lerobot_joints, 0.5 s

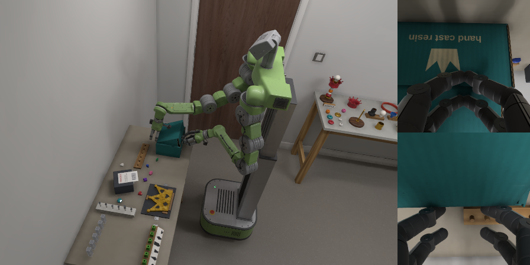R joints -24 34 21 43 142 107 79, 635 31 926, 18 0 -98, -1 100 0, 44, tips 19 -30 146, 18 30 146, -18 30 146, -18 -30 147. L joints -52 -24 5 117 109 74 131, 431 28 932, 86 0 -50, 0 100 1, 0, tips 19 6 146, 18 -5 146, -18 -5 146, -18 6 147. Torso joints 794. Base. Camera 276 1361 2294, 4 -72 -69, -99 -14 9
{"right_j1.pos": -24.1, "right_j2.pos": 33.6, "right_j3.pos": 20.6, "right_j4.pos": 43.3, "right_j5.pos": 141.8, "right_j6.pos": 106.9, "right_j7.pos": 79.5, "right_grip.pos": 35, "right_thumb_x.pos": 19.1, "right_thumb_y.pos": -30.3, "right_thumb_z.pos": 146.4, "right_index_x.pos": 18.4, "right_index_y.pos": 29.5, "right_index_z.pos": 146.0, "right_middle_x.pos": -18.4, "right_middle_y.pos": 30.0, "right_middle_z.pos": 146.3, "right_ring_x.pos": -18.4, "right_ring_y.pos": -30.1, "right_ring_z.pos": 146.6, "left_j1.pos": -52.2, "left_j2.pos": -24.3, "left_j3.pos": 4.7, "left_j4.pos": 116.7, "left_j5.pos": 108.8, "left_j6.pos": 73.7, "left_j7.pos": 131.5, "left_grip.pos": 0, "left_thumb_x.pos": 18.7, "left_thumb_y.pos": 6.0, "left_thumb_z.pos": 146.1, "left_index_x.pos": 18.4, "left_index_y.pos": -5.0, "left_index_z.pos": 146.1, "left_middle_x.pos": -18.4, "left_middle_y.pos": -5.2, "left_middle_z.pos": 146.5, "left_ring_x.pos": -18.4, "left_ring_y.pos": 5.6, "left_ring_z.pos": 146.5, "t1.pos": 794.0, "forward.pos": 0.0, "left.pos": 0.0, "turn_left.pos": 0.0}

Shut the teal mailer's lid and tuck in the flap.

{"right_j1.pos": -24.2, "right_j2.pos": 33.1, "right_j3.pos": 21.0, "right_j4.pos": 43.6, "right_j5.pos": 141.6, "right_j6.pos": 107.5, "right_j7.pos": 79.2, "right_grip.pos": 35, "right_thumb_x.pos": 18.2, "right_thumb_y.pos": -30.2, "right_thumb_z.pos": 146.5, "right_index_x.pos": 18.4, "right_index_y.pos": 29.6, "right_index_z.pos": 147.0, "right_middle_x.pos": -18.4, "right_middle_y.pos": 30.1, "right_middle_z.pos": 146.3, "right_ring_x.pos": -18.4, "right_ring_y.pos": -30.2, "right_ring_z.pos": 146.5, "left_j1.pos": -51.3, "left_j2.pos": -24.2, "left_j3.pos": 5.4, "left_j4.pos": 116.9, "left_j5.pos": 112.3, "left_j6.pos": 75.4, "left_j7.pos": 128.1, "left_grip.pos": 0, "left_thumb_x.pos": 18.7, "left_thumb_y.pos": 4.0, "left_thumb_z.pos": 145.1, "left_index_x.pos": 18.4, "left_index_y.pos": -1.0, "left_index_z.pos": 144.1, "left_middle_x.pos": -18.4, "left_middle_y.pos": -0.3, "left_middle_z.pos": 144.6, "left_ring_x.pos": -18.4, "left_ring_y.pos": 0.6, "left_ring_z.pos": 144.6, "t1.pos": 794.0, "forward.pos": 0.0, "left.pos": -0.1, "turn_left.pos": 0.0}
